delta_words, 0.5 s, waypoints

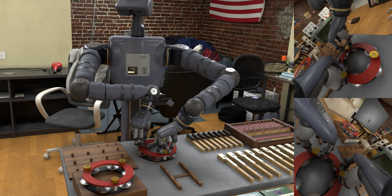R -6 537 1211, 0 100 -1, -48 -1 -88, 17, tips 13 30 124, 25 59 125, 6 65 126, -10 43 56, -22 42 51. L 91 540 1142, 0 100 0, 100 0 -9, 15, tips 16 -32 124, 24 -62 125, 5 -62 124, -10 -43 56, -22 -42 51. Base. Camera 584, 1 27 96, 100 -3 0

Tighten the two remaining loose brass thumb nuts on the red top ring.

R left 1 down 2 near 1 ccw 4 open 14t501494500i499512500m500506499r500498506l500499503 L down 1 tipaway 0 close 15t503469487i497515494m500513494r500500500l501501501
